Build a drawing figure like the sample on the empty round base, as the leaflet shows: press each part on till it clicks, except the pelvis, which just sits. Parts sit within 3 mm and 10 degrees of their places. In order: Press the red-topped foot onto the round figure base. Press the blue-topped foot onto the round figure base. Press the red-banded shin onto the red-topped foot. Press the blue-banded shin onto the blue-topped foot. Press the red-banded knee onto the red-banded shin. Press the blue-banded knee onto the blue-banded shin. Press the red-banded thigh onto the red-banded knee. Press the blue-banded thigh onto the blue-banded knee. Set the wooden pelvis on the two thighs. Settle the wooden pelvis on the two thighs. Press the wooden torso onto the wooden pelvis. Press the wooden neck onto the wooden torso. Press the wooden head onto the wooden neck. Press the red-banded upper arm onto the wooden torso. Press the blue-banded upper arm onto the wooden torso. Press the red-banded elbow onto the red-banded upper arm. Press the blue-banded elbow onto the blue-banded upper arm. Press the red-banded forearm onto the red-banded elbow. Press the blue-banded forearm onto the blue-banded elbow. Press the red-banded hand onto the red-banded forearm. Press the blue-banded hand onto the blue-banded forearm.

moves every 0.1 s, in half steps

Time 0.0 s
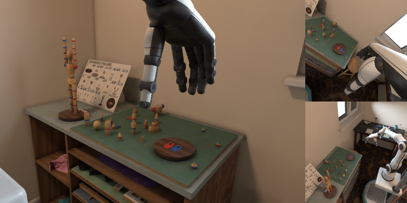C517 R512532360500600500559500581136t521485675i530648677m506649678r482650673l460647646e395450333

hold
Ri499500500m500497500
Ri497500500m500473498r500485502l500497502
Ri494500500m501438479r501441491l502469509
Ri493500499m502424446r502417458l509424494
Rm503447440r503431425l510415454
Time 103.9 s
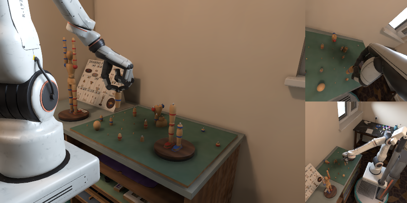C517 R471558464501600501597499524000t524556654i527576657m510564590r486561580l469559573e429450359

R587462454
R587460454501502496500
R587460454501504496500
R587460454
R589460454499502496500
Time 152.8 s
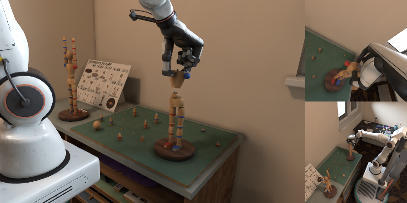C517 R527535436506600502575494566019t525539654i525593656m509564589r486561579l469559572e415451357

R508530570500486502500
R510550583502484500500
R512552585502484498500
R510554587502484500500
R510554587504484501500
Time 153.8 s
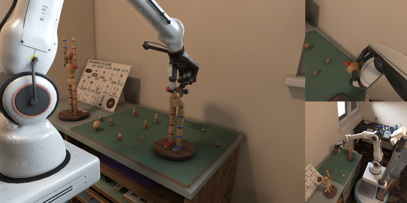C517 R533563481503600502552497585019t525539654i525593656m509564589r486561579l469559572e450454385

R507574566504484499500
R505584552504484499500
R506588539504484499500
R504588525504484499500
R502580512504488499500
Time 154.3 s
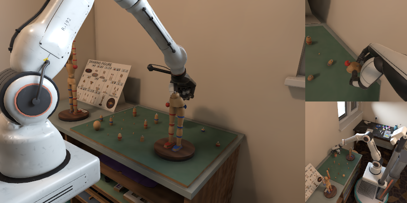C517 R535586495503600503537496593019t525539654i525593656m509564589r486561579l469559572e465464400

R501562504504492499500
R500540500
R500518498502498498500
hold
hold
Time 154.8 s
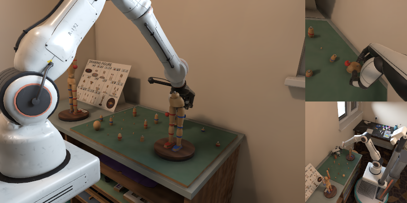C517 R535597495504600504533495594019t525539654i525593656m509564589r486561579l469559572e469468404

R498498498
hold
hold
R500504498
R500510498
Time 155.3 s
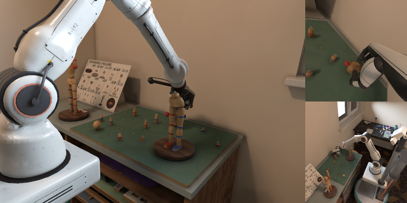C517 R535597495504600505533495594019t525539654i525593656m509564589r486561579l469559572e469468404

R500514498
R500512498t501509497i501492497
Rt500503499i500497499
R498500498t500499500i500501500
Rt500498500
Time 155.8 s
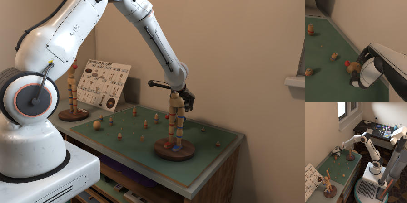C517 R535600495504600505533495594020t524538654i524593657m509564589r486561579l469559572e471470405

Rt500498500i500502500
Rt500498500i500502500
Rt499495500i499506500m500499503r500499502l500499502
Rt499496500m500499508
Rt499498500m500499508r500497508l500499506
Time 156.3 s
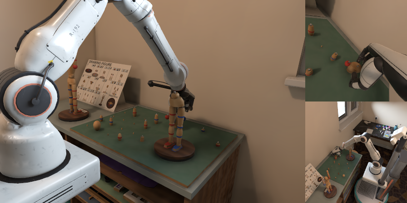C517 R535600495504600505533495594028t524532654i523600657m509563594r486560581l468558574e471470405

Rm500500509r500498505l502496506
R500496498m500499508r500496506l501498508
R500488498m500499507r500497505l501499506
R500476498
R498464498r500500503l501500502
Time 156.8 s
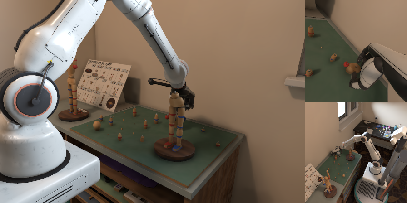C517 R535597495504600505533494594027t523533654i523600657m509562605r486555591l469555583e470469404

R498456498r500501502
R498460500r500501502
R500466500r500501502
R500482498
Rr500501501
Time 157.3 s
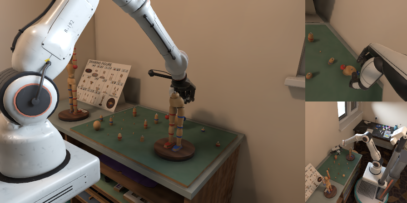C517 R535589495504600505533494594027t523533654i523600657m509562605r486557594l470555584e466465401

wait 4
R498498498
R496498497
hold
hold
hold
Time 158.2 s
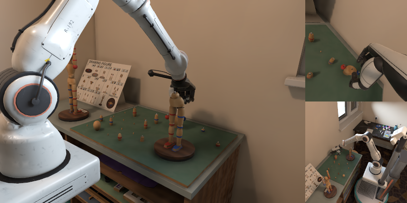C517 R535589495504600505533495594027t523533654i523600657m509562605r486557594l470555584e466465401

R499476494498494500500t501508500i501494500
R498456488498488500500t501513500i501489500
R496446473496482497500t501512500i502488500
R493450460494474497500t501508500i501493500
R490452450494470497500t500504500i501495500
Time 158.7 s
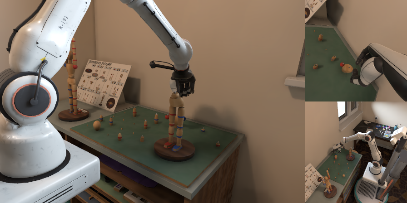C517 R534577488506600502517497599007t525547655i525588657m509562605r486557594l470555584e463462396

R489456445494470497500t500494500i500499500
R489458445494472497500t500496499i501495498m500500499r500500498l500500499
R489458445492472497500t500499500i500498500m500500501r499500500l500500501
R489460443492470497500t500502500i500499500l500500501
R489460443494470497500t500507499i500496499m500500498r500500498l500500499
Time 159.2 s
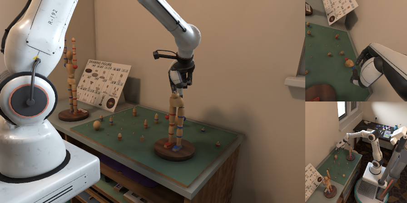C517 R531566474511599500489501599007t525545654i526585657m509562605r485557594l469555585e458457387

R489458443494472497500t500503500i499500500m499500500r501500500l501500500
R489458443494472497500t500502499i500498499
R489458443495470495500t501505498i501496498m500500498r500501498l501501498
R489458443495470495500t500501501i500501501m500500501r499500501l500500501
R489458443494472497500l500500501
